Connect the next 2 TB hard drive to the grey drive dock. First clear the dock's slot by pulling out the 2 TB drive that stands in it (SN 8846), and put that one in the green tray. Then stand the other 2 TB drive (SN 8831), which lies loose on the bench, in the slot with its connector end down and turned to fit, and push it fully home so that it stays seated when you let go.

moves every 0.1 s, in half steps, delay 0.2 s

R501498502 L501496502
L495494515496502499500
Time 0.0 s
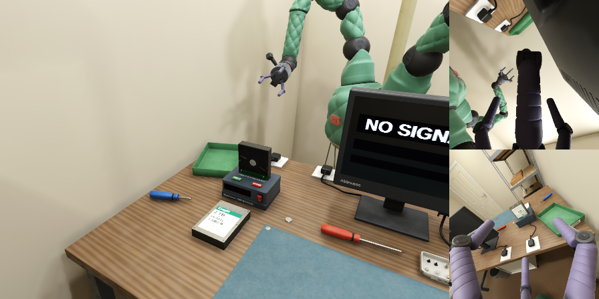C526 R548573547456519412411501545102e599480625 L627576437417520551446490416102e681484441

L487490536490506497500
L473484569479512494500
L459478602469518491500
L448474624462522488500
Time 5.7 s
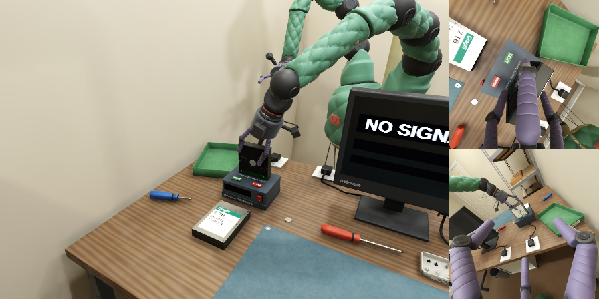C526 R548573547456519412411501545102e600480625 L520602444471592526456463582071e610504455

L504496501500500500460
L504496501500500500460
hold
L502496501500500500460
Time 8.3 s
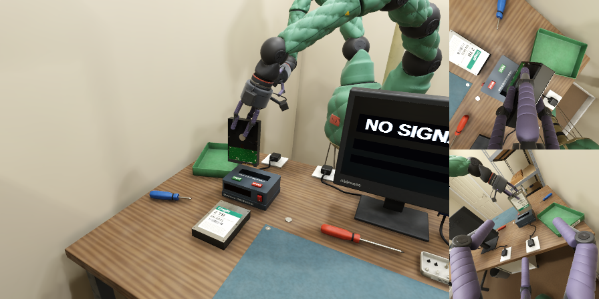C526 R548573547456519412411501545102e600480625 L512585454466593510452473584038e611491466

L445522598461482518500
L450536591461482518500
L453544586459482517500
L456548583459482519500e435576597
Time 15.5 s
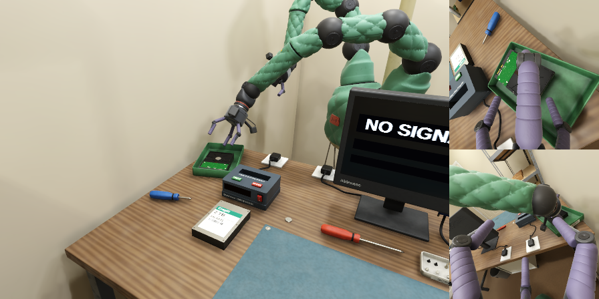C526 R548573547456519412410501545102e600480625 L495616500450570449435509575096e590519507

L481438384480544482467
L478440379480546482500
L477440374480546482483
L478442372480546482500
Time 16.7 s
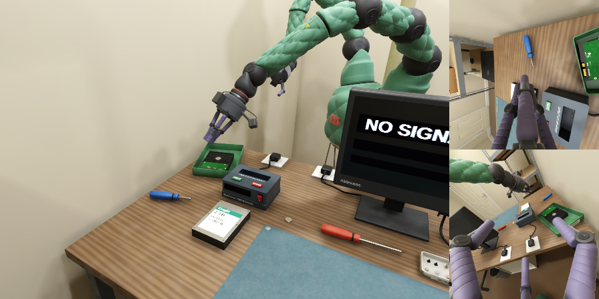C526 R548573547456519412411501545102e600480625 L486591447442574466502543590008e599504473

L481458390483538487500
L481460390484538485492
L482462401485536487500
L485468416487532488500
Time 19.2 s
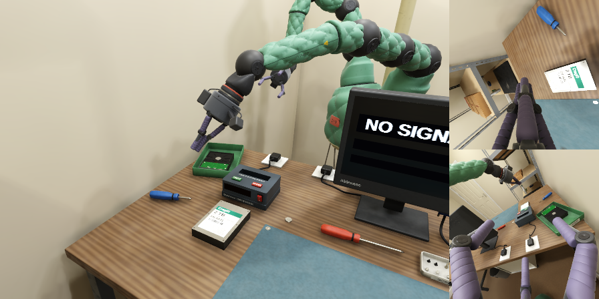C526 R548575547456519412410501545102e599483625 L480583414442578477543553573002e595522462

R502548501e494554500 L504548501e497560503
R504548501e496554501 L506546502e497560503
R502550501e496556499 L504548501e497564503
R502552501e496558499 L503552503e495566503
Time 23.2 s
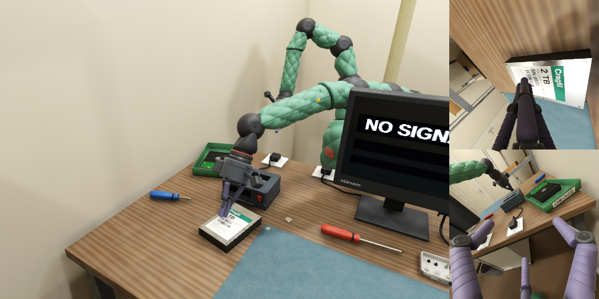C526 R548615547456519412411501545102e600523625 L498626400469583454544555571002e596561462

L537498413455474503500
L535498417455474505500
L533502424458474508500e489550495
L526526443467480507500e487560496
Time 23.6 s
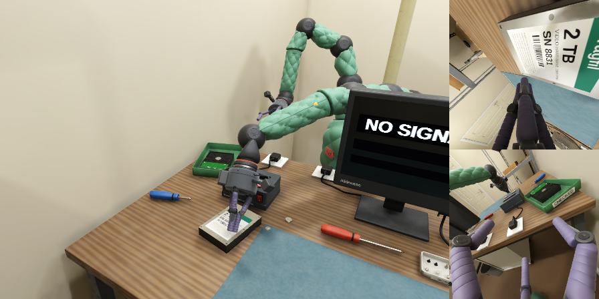C526 R548615547456519412411501545102e600523625 L504626385478571433535570562002e596564461

L514550467
L489550495493500510500
L464532516506512516500
L439510530511520526500
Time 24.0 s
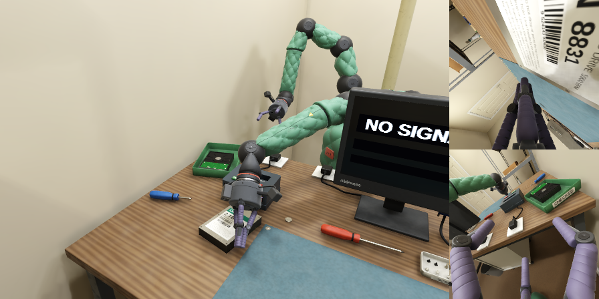C526 R548615547456519412411501545102e600523625 L507630376484558420527580553002e595571460

L425500536515526534500
L415500546517528534500
L413500553519532533500
L418500565523534528500
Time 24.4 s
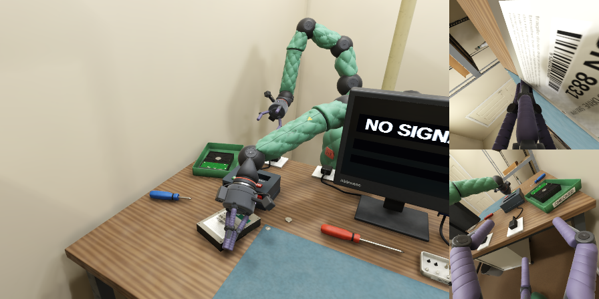C526 R549615547456519412410501545102e600523625 L498633379469558425521581554002e595574460

L424500573525538522500
L433500582526538516500
L442500589529540513500
L449500593530538511500
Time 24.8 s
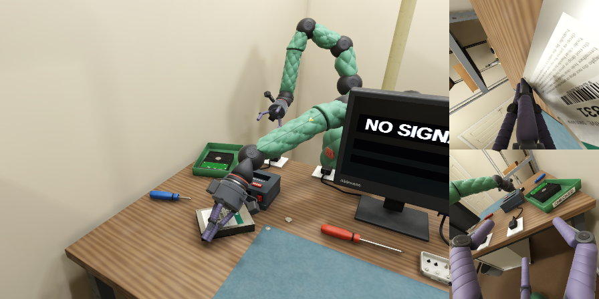C526 R549615547456519412411501545102e600523625 L487633387450559437519578559002e594573460

L455500595529536509500
L459500594524532509500
L465498588519528512500
L479498565514520510500
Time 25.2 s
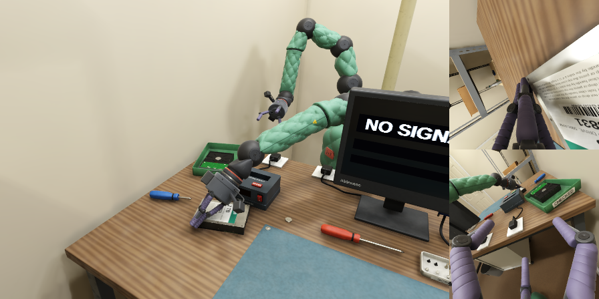C526 R548615547456519412411501545102e600523625 L477632401435565461528569567002e595572460

hold
L497500516
hold
hold
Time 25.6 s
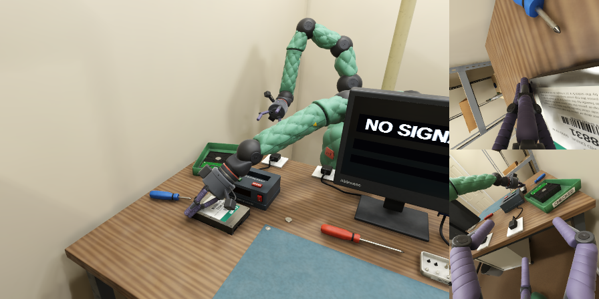C526 R548615547456519412411501545102e600523625 L473632411428563472531566568002e595570460

L503500503501500498500
hold
hold
L506500502
hold
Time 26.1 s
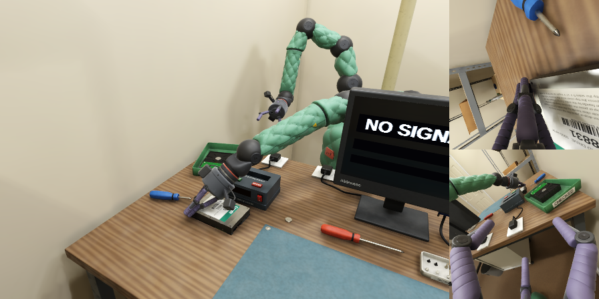C526 R548615547456519412411501545102e600523625 L472632411428563473532566568002e594570461

hold
R502496501
R502488501e494494500 L506492500e498502501
R502474501e494478500 L504476499e498486501
R502454501e494460500 L504456499e498466501
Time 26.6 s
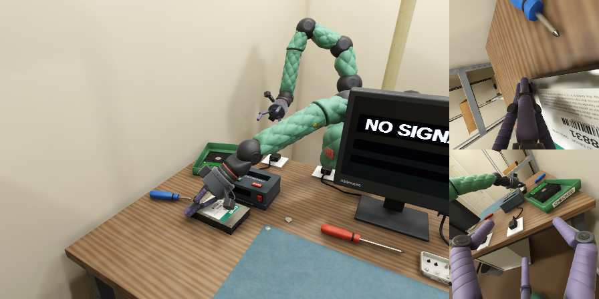C526 R548615547456519412411501545102e600523625 L472632411428563473532566568002e594570461

R502436501e498444499 L504432499e498448501
R502426501e502436499 L504420499e499440502
R502426501e502434499 L504424501e499442502
R502428501e501436498 L504426501e498444501
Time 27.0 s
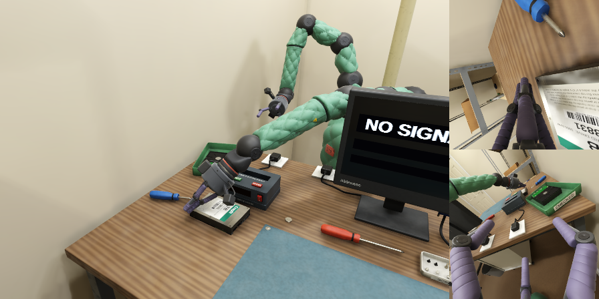C526 R548611547456519412411501545102e600517625 L472629411428564473532565568002e595565460

R502438501e496444499 L504436501e498450501
R502442501e494448498 L504440501e498454501
R502450501e490454499 L504450501e496460501
R502462501e485466500 L502460501e495470503
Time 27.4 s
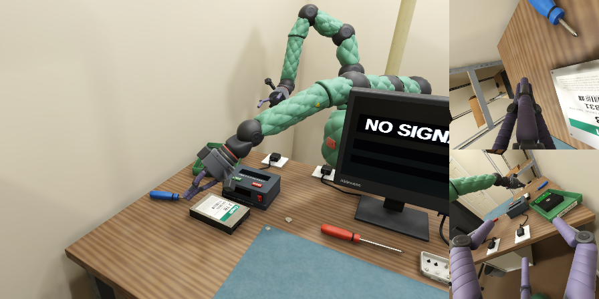C526 R548600547456519412411501545102e601507625 L472618411428564473532565568002e595555460

hold
hold
hold
L504496501
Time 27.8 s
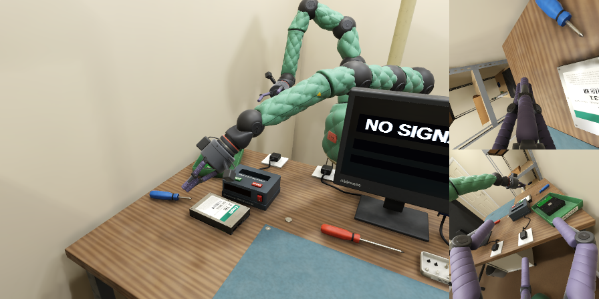C526 R548593547456519412411501545102e600500625 L472610411428564473532565568002e595548460

hold
hold
L505498506
L503514526504506499500
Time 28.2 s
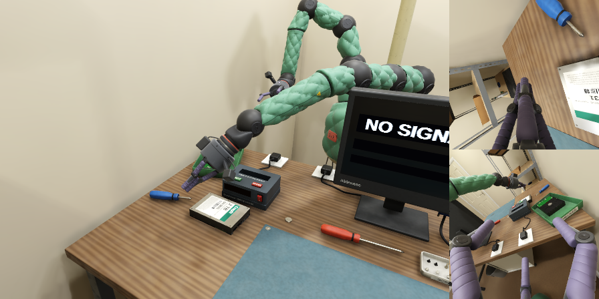C526 R548593547456519412411501545102e600500625 L472610411428564473532565568002e594548460

L502534549509514497500
L502552570512520493500
L503562580515524492500
L503566580514524494500
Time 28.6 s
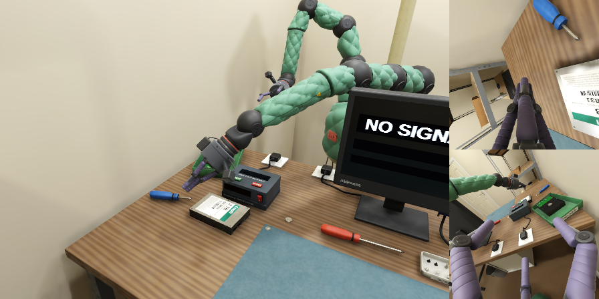C526 R549593547456519412411501545102e600500625 L472612413428565476534564569002e594548461

L503570572514522494500
L504570549
L505568526
L516550503503496490500
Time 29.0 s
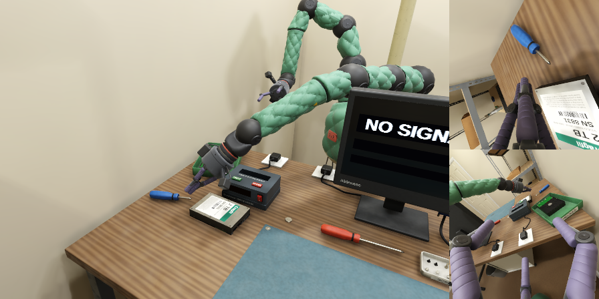C526 R548593547456519412411501545102e600500625 L472623425428569489545557569002e593551462

L527528487501486484500
L536508477503476478500
L539498476505466476500
L537498474506460479500
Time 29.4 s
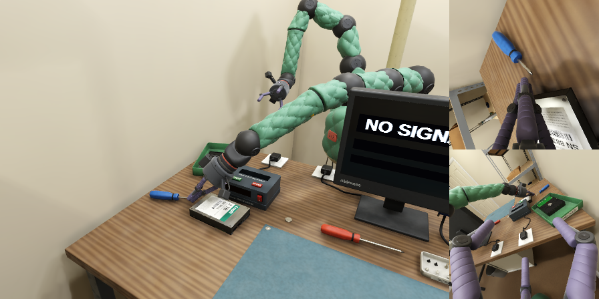C526 R548593547456519412411501545102e600500625 L473632428431572492548553570002e592557462

L537500474505456483500
L535500473502456486500
L535500475502454486500
L534500477499454489500
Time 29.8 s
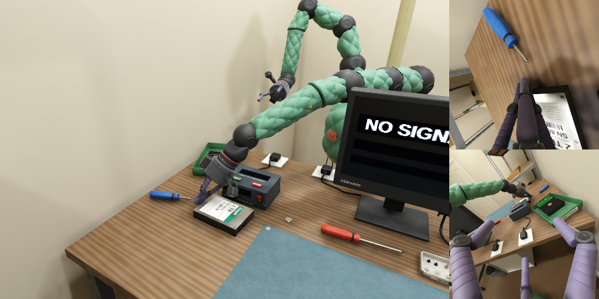C526 R548593547456519412411501545102e600500625 L478632424442580483539546580002e592555464

L534500477495454490500
L534500477492456491500
L534500479492462493500
L531498480495472496500
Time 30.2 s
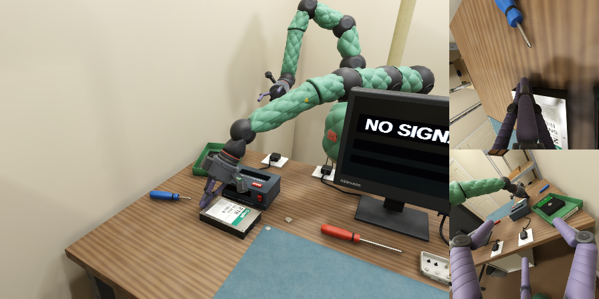C526 R548593547456519412411501545102e600500625 L483632420453583470522544587002e591554466

L530496482
L525492487
L520488489
L521480492501498498500
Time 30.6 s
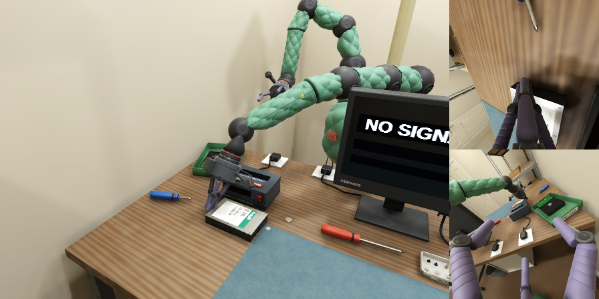C526 R548593547456519412411501545102e600500625 L487633417461583460508546588002e590553467

L522472490
R504496499 L524462489503498497500
L525454487504496495500
L530446484506496495500
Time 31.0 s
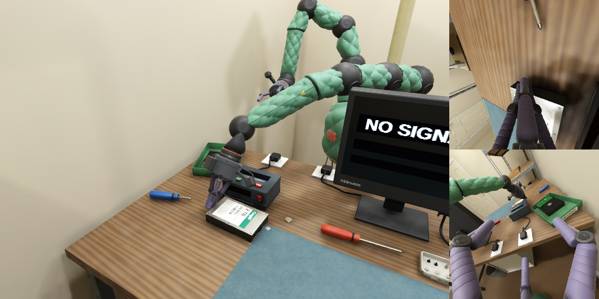C526 R548593547456519412411501545102e600500626 L487631417461583460507546588002e591550466

L532440483506496495500
L539434480506496495500
L544434478506494493500
L550436473508494494500
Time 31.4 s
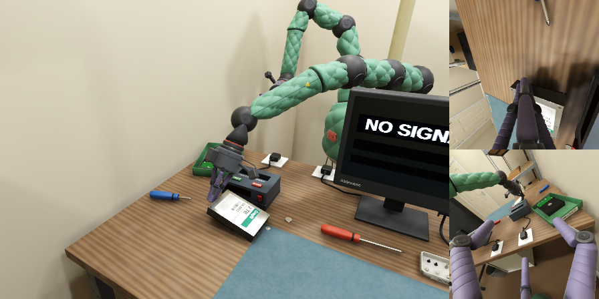C526 R548593547456519412410501545102e600500626 L489624416461584461506545589002e593544465

R502496499 L555440471508494494500
L557444469508496494500
L562448468508496494500
L564456467508496494500
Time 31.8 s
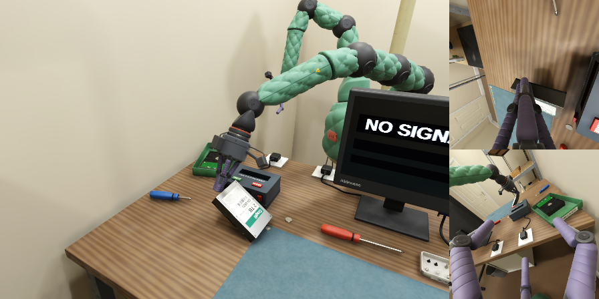C526 R548593547456519412410501545102e600500625 L494613413463585462504542591002e597535462

L565460465507496496500
L567468464509496497500
L567474464507496496500
L565480465507496496500
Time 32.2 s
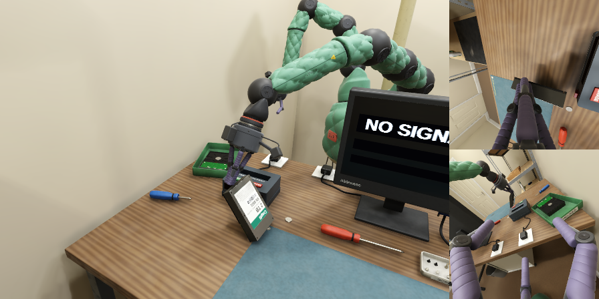C526 R548593547456519412410501545102e600500625 L502604408465587464503539592002e603526459

L562486467507496496500
R502498501 L557490471
L549494475507498498500
L542498479
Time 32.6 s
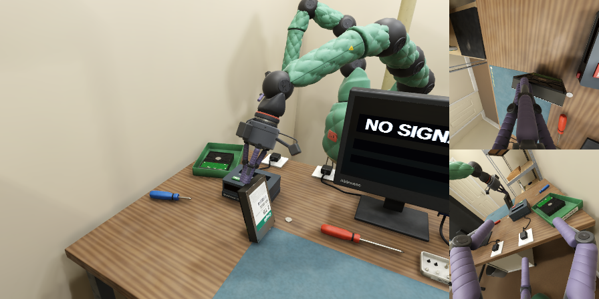C526 R548593547456519412411501545102e600500625 L513599401467588467501535593002e610520455

L534498485504498499500
L526498489
L519498493
hold
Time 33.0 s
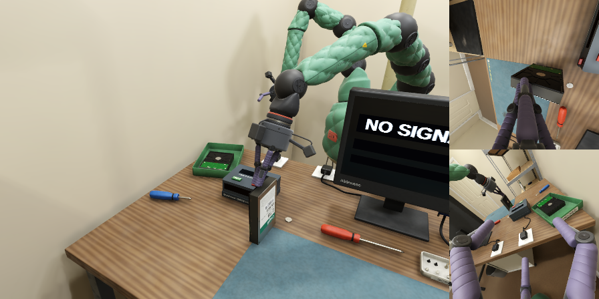C526 R548593547456519412411501545102e600500625 L520599397469590469500533594002e614517453

hold
hold
hold
L501490502502500501510
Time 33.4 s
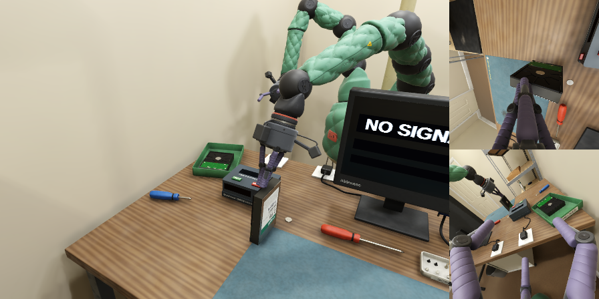C526 R548593547456519412411501545102e600500625 L522598396469590469499533595002e616516452

L503480505502502499540
L514472510502502492540
L528468517502504486540
L539478522501504482540
L541490523502504480540
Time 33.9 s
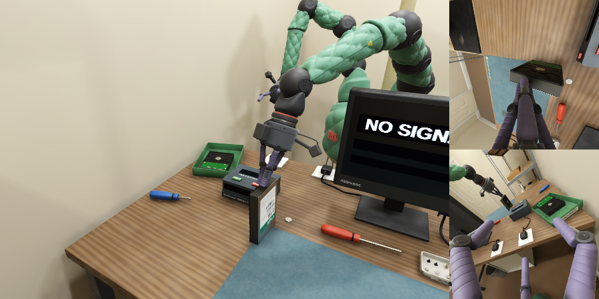C526 R548593547456519412411501545102e600500625 L522597396470590470500531595003e616516452

L530496517503502484540
L518498510503500490532
L509498505501500496500
hold
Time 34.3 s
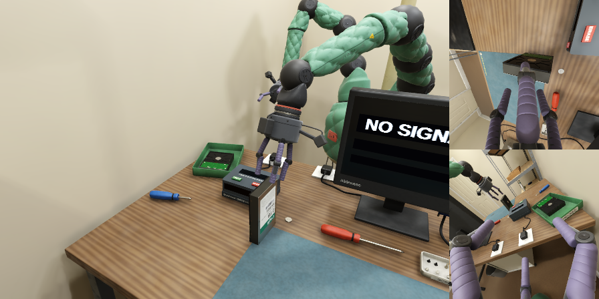C526 R549593547456519412411501545102e600500625 L527595399477593471504530595058e617513453

hold
L501496502
L500504500
L497514497500500500497
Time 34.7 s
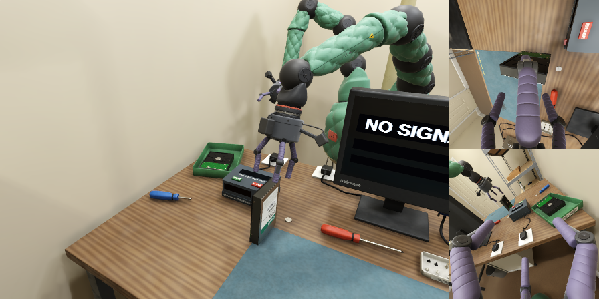C526 R548593547456519412411501545102e600500625 L529595400480594472505530595083e617513454

L494532492
L489548486
L489560482
L487566481
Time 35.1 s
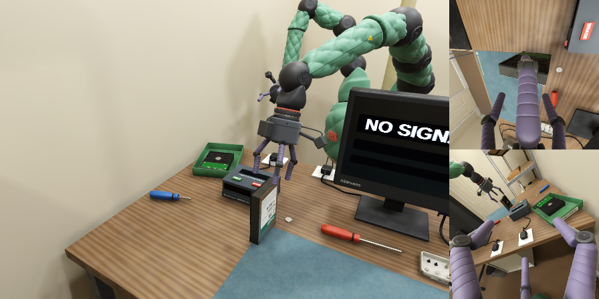C526 R549593547456519412411501545102e600500625 L528597399480594472505529595083e616514453

L490554484500500500494
L493540489
L497522495
hold
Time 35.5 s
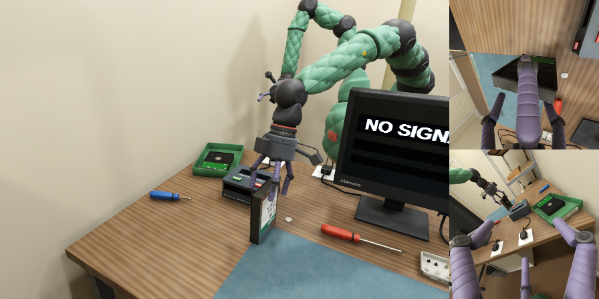C526 R548593547456519412411501545102e600500625 L526607396480594472505529596082e612522451

hold
L502498501499500502460
L502498501499500502460
L502496501500500500460
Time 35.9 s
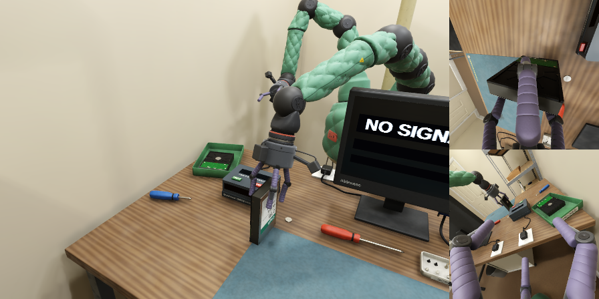C526 R549593547456519412411501545102e600500625 L525610395480594473505529596077e611524451

L501496502500500500460
L501496502498500499461
hold
hold
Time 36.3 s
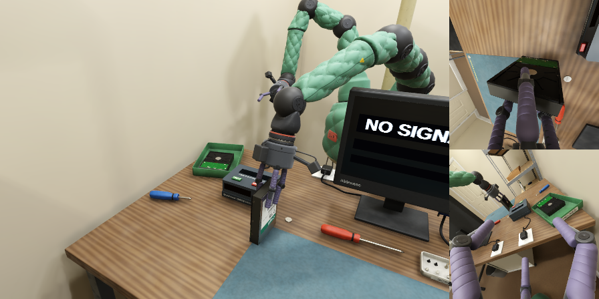C526 R549593547456519412411501545102e600500625 L525610395480594473505529596039e611524451

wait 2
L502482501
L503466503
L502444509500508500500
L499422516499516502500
